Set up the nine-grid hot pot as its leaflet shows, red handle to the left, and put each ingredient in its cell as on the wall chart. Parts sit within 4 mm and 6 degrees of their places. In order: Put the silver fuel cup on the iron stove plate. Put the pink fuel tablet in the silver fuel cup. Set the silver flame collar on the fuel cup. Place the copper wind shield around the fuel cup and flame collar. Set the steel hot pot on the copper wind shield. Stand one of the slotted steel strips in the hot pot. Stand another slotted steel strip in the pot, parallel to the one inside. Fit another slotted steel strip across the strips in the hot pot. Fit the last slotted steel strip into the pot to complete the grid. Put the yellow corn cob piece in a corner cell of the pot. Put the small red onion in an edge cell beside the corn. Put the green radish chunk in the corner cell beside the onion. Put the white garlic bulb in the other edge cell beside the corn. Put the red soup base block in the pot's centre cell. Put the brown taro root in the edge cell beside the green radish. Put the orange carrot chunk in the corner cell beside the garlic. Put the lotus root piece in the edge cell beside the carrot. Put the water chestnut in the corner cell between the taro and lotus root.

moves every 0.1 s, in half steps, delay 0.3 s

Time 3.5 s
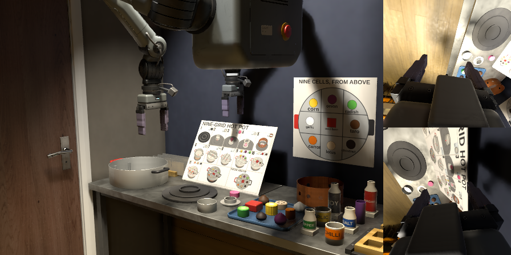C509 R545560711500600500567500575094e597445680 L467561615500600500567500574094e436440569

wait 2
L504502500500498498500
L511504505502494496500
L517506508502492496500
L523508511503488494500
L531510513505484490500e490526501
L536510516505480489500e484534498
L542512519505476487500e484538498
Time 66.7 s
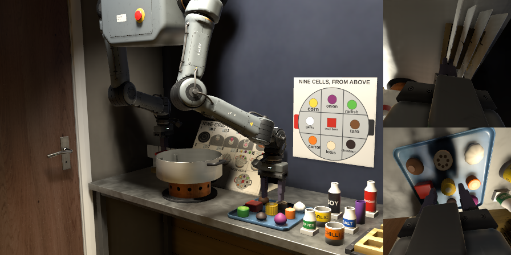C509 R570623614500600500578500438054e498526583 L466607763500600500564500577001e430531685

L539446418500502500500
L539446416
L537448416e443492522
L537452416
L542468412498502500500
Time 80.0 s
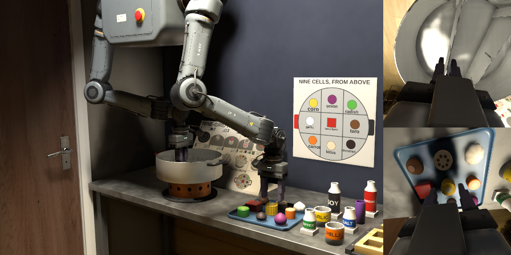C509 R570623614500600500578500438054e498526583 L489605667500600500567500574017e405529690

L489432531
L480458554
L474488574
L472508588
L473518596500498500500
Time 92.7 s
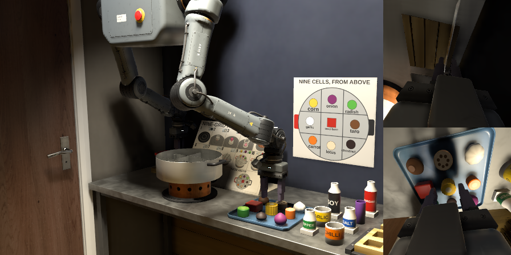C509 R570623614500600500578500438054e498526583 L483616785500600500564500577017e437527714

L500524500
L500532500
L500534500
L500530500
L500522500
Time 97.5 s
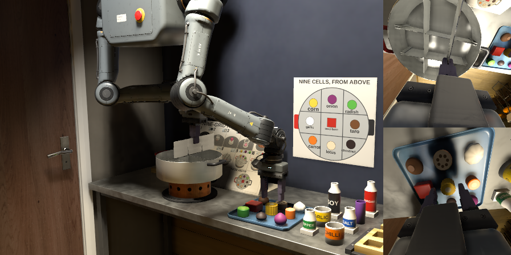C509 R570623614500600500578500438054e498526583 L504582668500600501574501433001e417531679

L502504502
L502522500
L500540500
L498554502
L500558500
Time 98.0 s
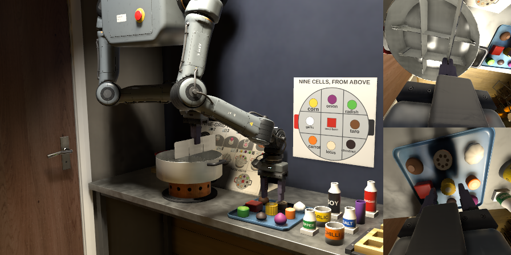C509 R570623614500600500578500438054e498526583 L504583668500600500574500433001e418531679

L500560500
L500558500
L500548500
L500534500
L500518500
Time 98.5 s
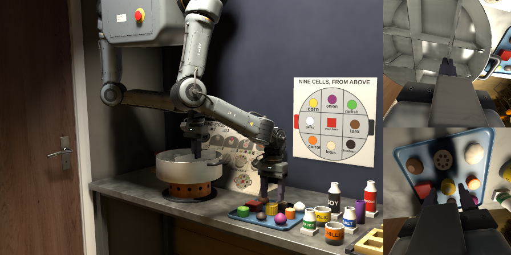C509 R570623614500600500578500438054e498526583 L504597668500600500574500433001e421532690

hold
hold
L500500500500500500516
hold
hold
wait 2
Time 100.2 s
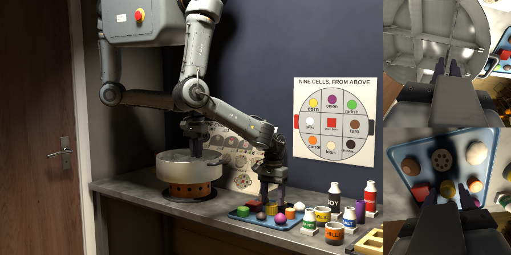C509 R570628613500600500578500438054e500526582 L504593668500600500574500433017e420532690

L431500559502500500540
L425508564502500502540
R500498502500500500495 L425510564500500502531
L425510562500500500500
R500500500 L425508564
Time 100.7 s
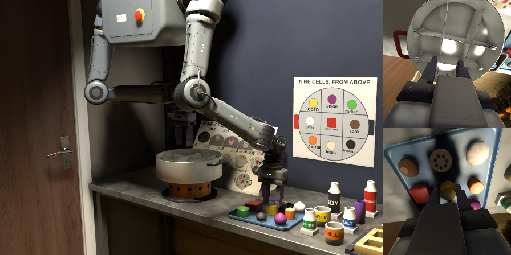C509 R570629613500600500578500438041e501527582 L492585678501600500574499433049e405529680

L424508566e455476471
L425510564e468478462
L425510562
L427508564
L427508564
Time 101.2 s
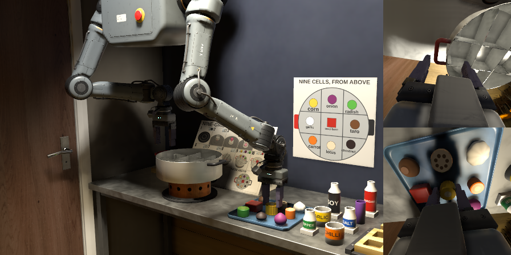C509 R570629613500600500578500438041e501527582 L469588698501600500574499433080e389523673

L429508563
L440506550
L458504536
L478502522
hold
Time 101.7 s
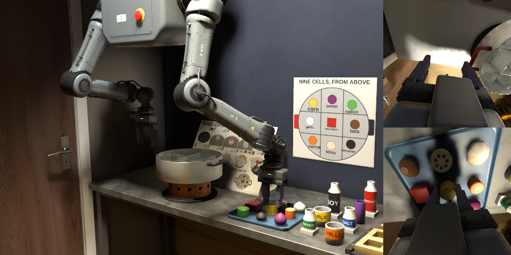C509 R570629613500600500578500438041e501527582 L448590715501600499574499433080e391519658

hold
hold
R500476502
R495452506500498500500
R480440522500494500500
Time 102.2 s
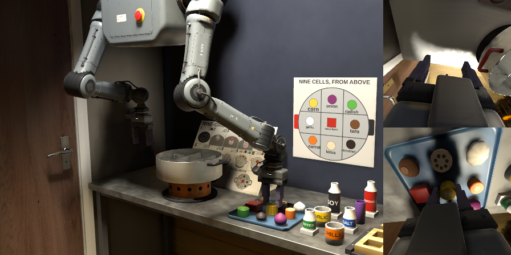C509 R570629613500600500578500438041e501527582 L444591718500600500574500433080e395520655

R463438540500492500500
R454436555500488500500
R449434561500486500500
R447434563500486502500
R447436561500486502500
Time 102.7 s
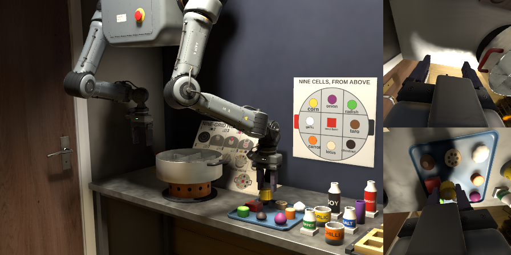C509 R565615620500600500581500442041e494525582 L444591718500600500574500433080e395520655

R449436561500486500500
R449434561500486500500
R447434563500484502500
R447438565500484502500
R447454565500486500500
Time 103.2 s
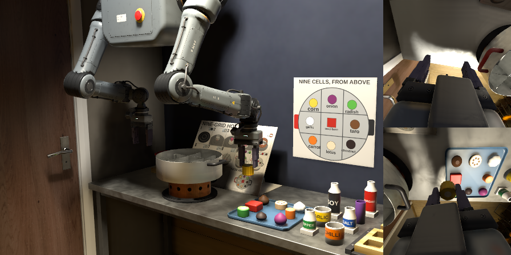C509 R550596636501600500589500453041e487521577 L444591718500600500574500433080e395520655

R444472568502486500500
R439486576502482502500
R433494579500482502500
R433496579500482500500
R433496579500482500500
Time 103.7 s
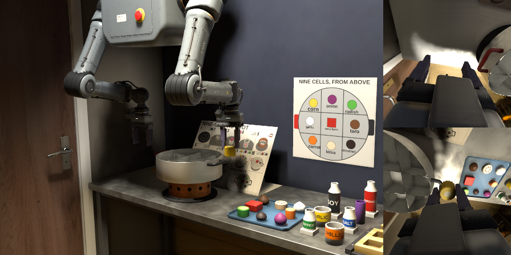C509 R535584654500600500594500467041e496522573 L444591718500600500574500433080e395520655

R433496581502480502500
R431494583502480502500
R431494581500482500500
R433496579500482500500
R435496579500482502500
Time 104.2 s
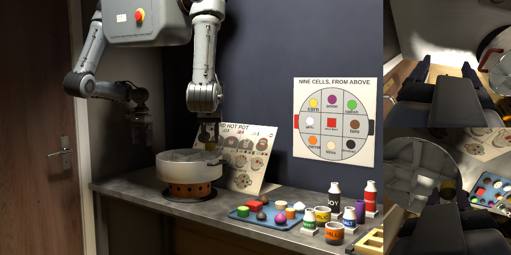C509 R516583676500600500599500485041e509529585 L444591718500600500574500433080e395520655

R435496575500482502500
R447504563502486500500
R463512544502490500500
R481508522
hold
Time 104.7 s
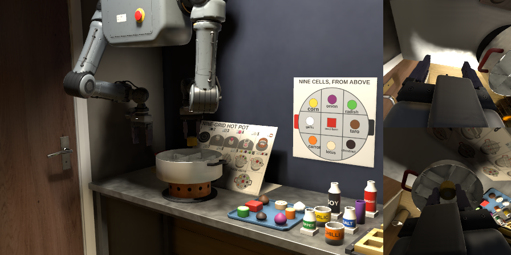C509 R498582698500600500600500502041e511532608 L444591719500600500574500433080e395520655

R500500500
hold
R500504500
R500518500500498500500
R502536502
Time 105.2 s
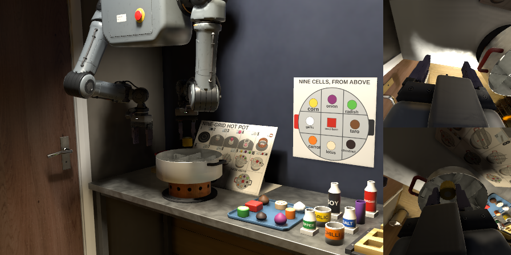C509 R495583702500600500600500505041e512531614 L444591718500600500574500433080e395520655

R502556500
R502568500
R500566500
R500558500
R500544500
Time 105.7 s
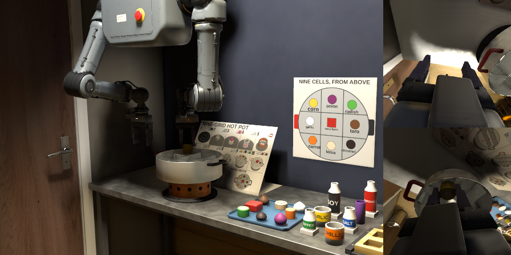C509 R495591702500600500600500505041e514531615 L444591718500600500574500433080e395520655

R500530500500500500510
R500514500500500500503
hold
hold
hold
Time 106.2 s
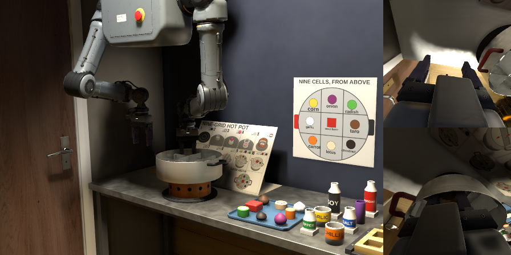C509 R495605702500600500600500505041e518531618 L444591718500600500574500433080e395520655

hold
hold
hold
hold
R500476500
R500448500
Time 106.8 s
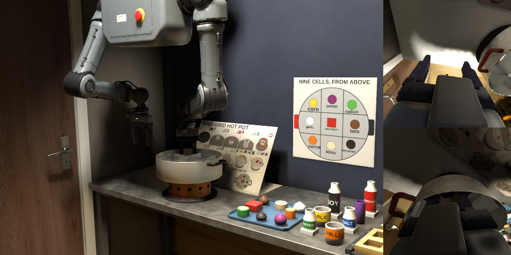C509 R495606702500600500600500505044e518531618 L444591718500600500574500433080e395520655

R500424496
R505416490500502500510
R519432472500506500500
R534456449498508500500
R548486427498512500500
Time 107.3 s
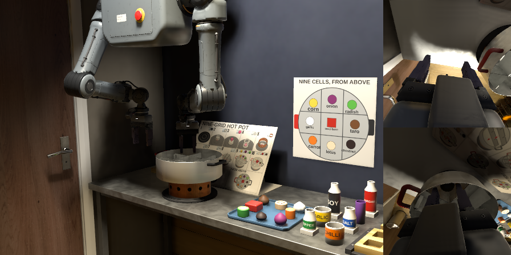C509 R495595702500600500600500505044e516531615 L444591718500600500574500433080e395520655

R555506416500514500500
R560514410500516500500e498490409
R560514410500516500500 Le493500509
R558514410498516500500
R558514410498516498500
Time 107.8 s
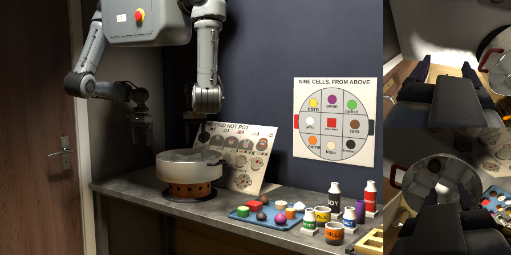C509 R505586687499600500600501496054e513531598 L444591718500600500574500433080e395520655

R560514410500516498500
R560512412500516500500
R558512412500516500500
R560514412500516500500
R560516412498516500500
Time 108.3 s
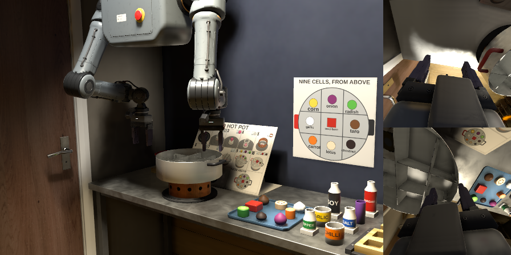C509 R522589662500600500598500481054e510525574 L444591718500600500574500433080e395520656

R558518414498516498500
R557530416500516498500
R555542418500516500500
R553548421500514500500e486504515
R555548421498514498500e507508507
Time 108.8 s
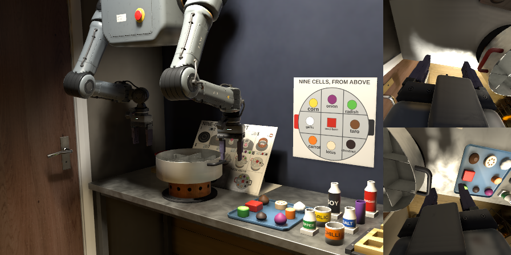C509 R538593638500600500594500466054e491516566 L444591718500600500574500433080e395520656

R557546418498514498500e513510507
R553548419500516500500e519512506
R553548419500516500500
R555546419500514500500
R553548421500514500500
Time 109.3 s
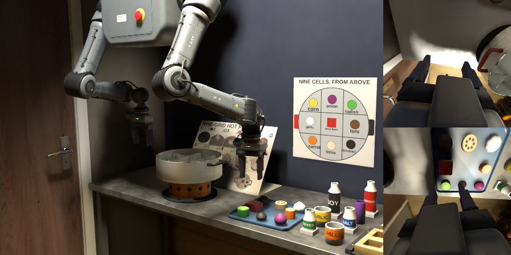C509 R552605617500600500589500454054e486517571 L445591718500600500574500433080e395520656

R551546423500514500500
R543536436498512498500
R531526453498508498500
R515514475500504500500
R505504492
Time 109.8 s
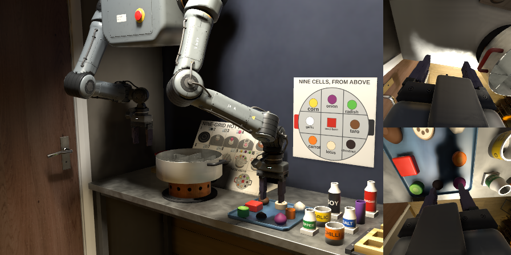C509 R566618595499600501582501442054e497521570 L444591718500600500574500433080e395520656

hold
hold
R498512500
R496526500
R498534500
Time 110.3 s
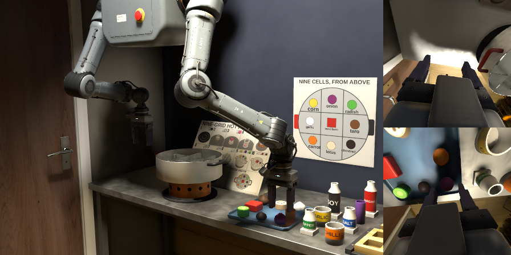C509 R572623587500600501579501438054e502521569 L444591718500600500574500433080e395520656

R500536500
R500532500
R500522500
R500510500
hold
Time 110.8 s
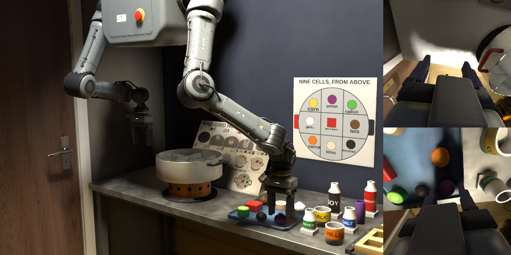C509 R572629587500600500579500438054e505522569 L444591718500600500574500433080e395520656

hold
R500500500500500500482
hold
hold
hold
hold
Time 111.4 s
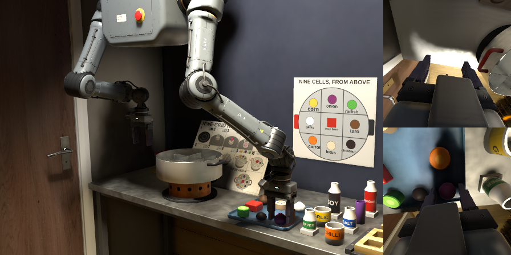C509 R572633586500600500579500438054e506522570 L444591718500600500574500433080e395520656

hold
hold
R500500500500500500495
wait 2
R500478502
R497454506
R485444525
R471446547
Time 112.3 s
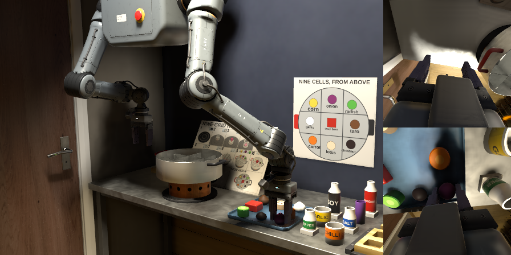C509 R572633587500600500579500438041e506522570 L444591718500600500574500433080e395520656

R461450566500502500500
R454452575
R451452581
R451452581500502500500
R453452581
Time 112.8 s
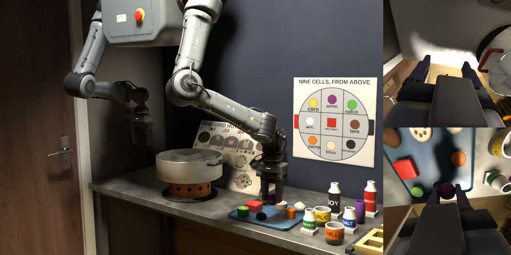C509 R565618598500600500578500438041e495521571 L444591718500600500574500433080e395520656

R453452579
R453454579
R453454579500502502500
R453452579
R453452581502502500500
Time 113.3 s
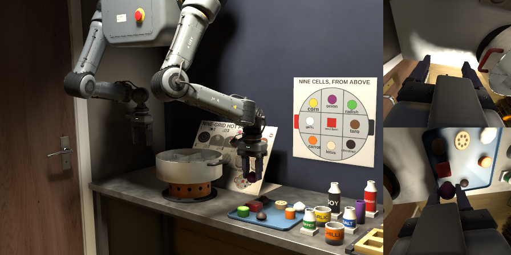C509 R552604620500600500577500437041e485518573 L444591718500600500574500433080e395520656

R453454579
R453456581
R450468585500502500500
R448482587
R448490587
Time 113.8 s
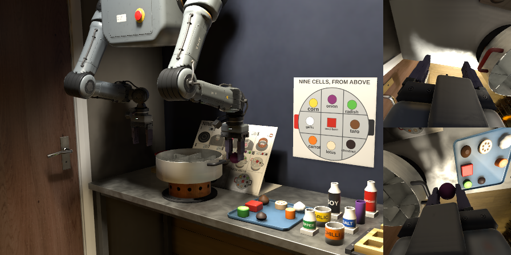C509 R539591642500600500576500436041e491517568 L444591718500600500574500433080e395520656

R448494591
R448494591502502502500
R448492591
R446492591
R448496585500502500500
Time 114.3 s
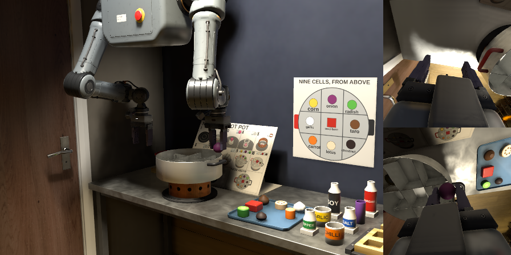C509 R524587666501600500576499435041e510525575 L444591718500600500574500433080e395520656

R458504570
R471510549
R485508525
R495502508
hold
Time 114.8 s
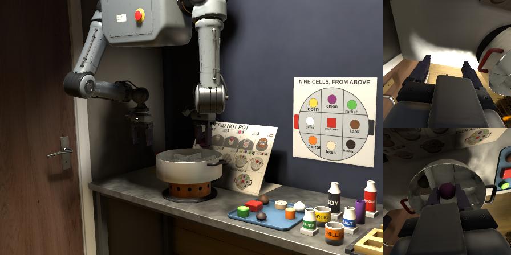C509 R511587688500600500574500433041e516531597 L444591719500600500574500433080e395520656

hold
R500520500
R500544500
R500562500
R500572500
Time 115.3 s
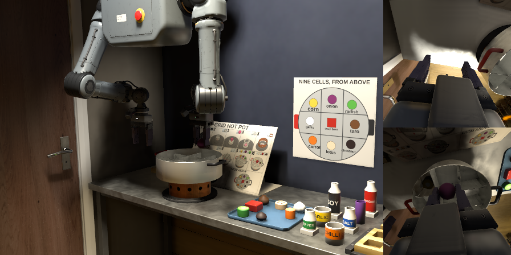C509 R510588690500600500575500433041e516531600 L444591718500600500574500433080e395520656

R500572500
R500564500
R500546502
R500530500500500500510
R500516500500500500505
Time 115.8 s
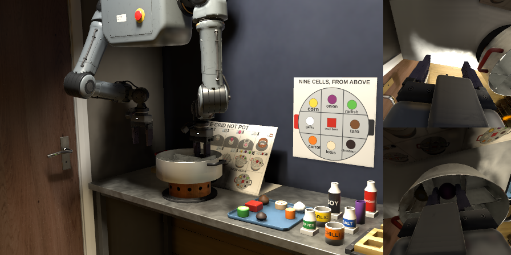C509 R510606690500600500574500433041e518532602 L444591718500600500574500433080e395520656

hold
R500500500
hold
hold
hold
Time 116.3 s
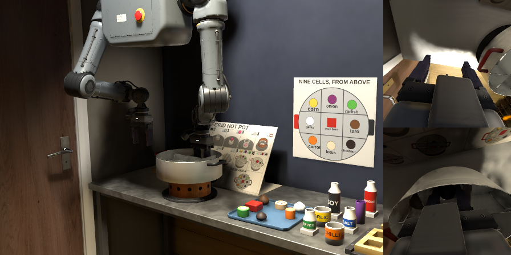C509 R510612690500600500574500433044e519532604 L444591718500600500574500433080e395520656

hold
R500476500
R500448500
R500420500
R500406496
R505410487
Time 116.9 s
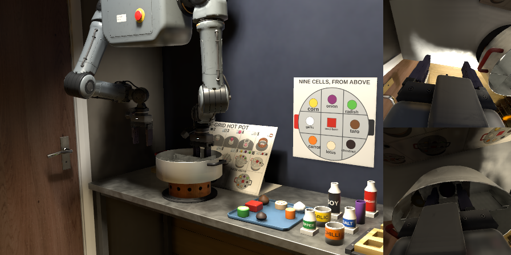C509 R510608690500600500574500433046e519532603 L444591718500600500574500433080e395520656

R511428471500500500508
R524458446500498500500
R535488423
R540508410498498500500
R540514406
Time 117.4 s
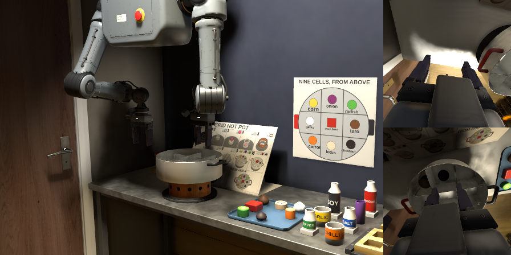C509 R512586686500600501575501433046e516531596 L444591718500600500574500433080e395520656

R543516404500498500500
R543518402500498500500
R543518402498498500500
R543516404
R542516406500498498500
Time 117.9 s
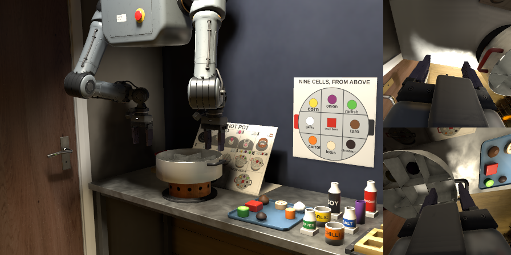C509 R523588660500600501576501435054e511525574 L444591718500600500574500433080e395520656

R540520408e430464476
R537536418500498500500e449476490
R532554431e481488494
R529570437498498500500e509494487
R527580439e524500484
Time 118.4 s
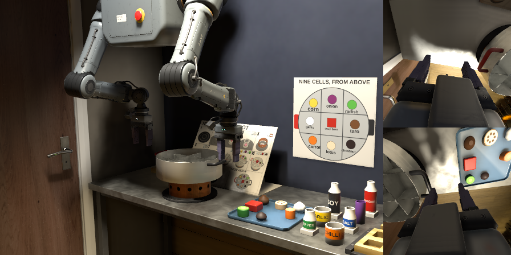C509 R535594634500600500577500436054e492514561 L444591718500600500574500433080e395520656

R527582441e530502487
R526580443500498498500e529504491
R521566452e525506495
R516548464e520506498
R510524481e512502499
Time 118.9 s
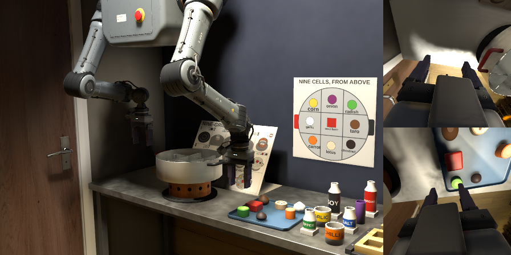C509 R542614617500600500578500437054e494513559 L444591718500600500574500433080e395520656

hold
hold
hold
R498518500
R498536502
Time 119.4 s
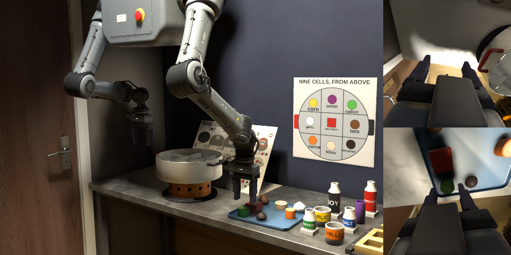C509 R545623611500600500578500438054e498514558 L444591718500600500574500433080e395520656

R500538502
R500530502
R500516500
hold
hold
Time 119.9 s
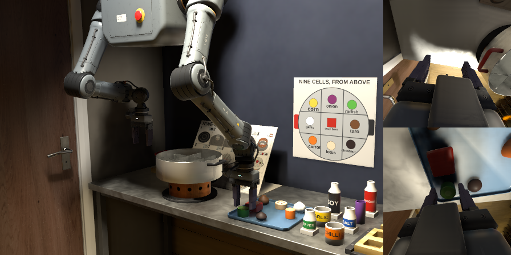C509 R545629611500600500578500438054e500516560 L444591718500600500574500433080e395520656

R500500500500500500481
hold
hold
hold
hold
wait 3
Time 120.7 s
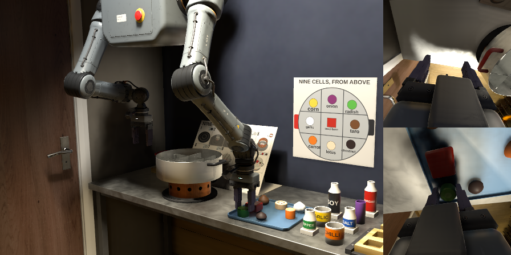C509 R545631611500600500578500438041e501516561 L444591718500600500574500433080e395520656

R500476502500500500494
R497448508500502500500
R491430527500510500500
R485422549500520500500
R479416562500524502500
R479416564500524502500
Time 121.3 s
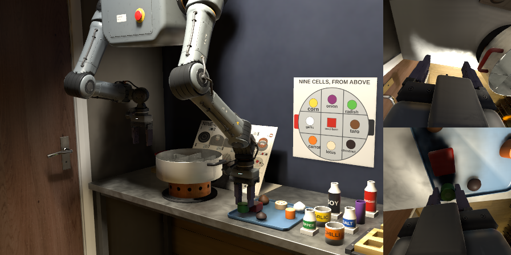C509 R545627612500600500578500438038e499515559 L444591718500600500574500433080e395520656

R481416564500524500500
R479416564500524500500
R479416564500524500500
R479424566500524500500
R478446576500528500500
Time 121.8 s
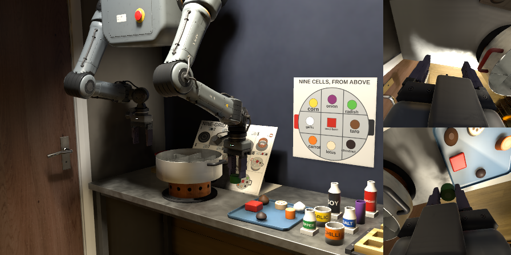C509 R540603627500600500564500423038e487513563 L444591718500600500574500433080e395520656

R472468590500532500500
R469480597500534500500
R467484599500536502500
R467486599502538502500
R467492595502536500500
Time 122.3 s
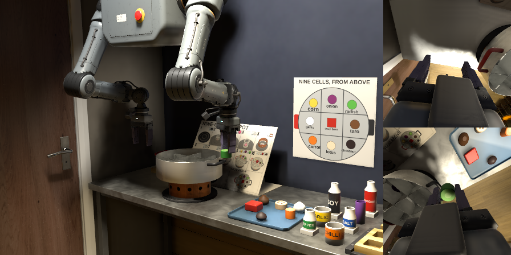C509 R534586645500600500544500410038e499518565 L444591718500600500574500433080e395520656

R476506574500528500500
R484518555500518500500
R491514527500510502500
R497504508
R500500500502500500500
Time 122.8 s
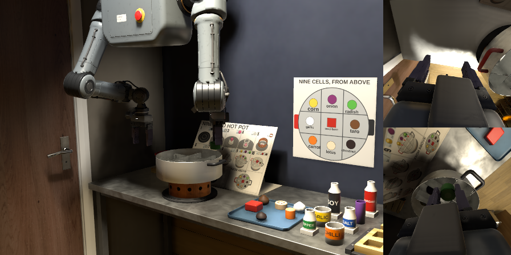C509 R526583671501600500512500401038e515528583 L444591718500600500574500433080e395520656

R500500500
hold
R500502500
R498516500
R498532500
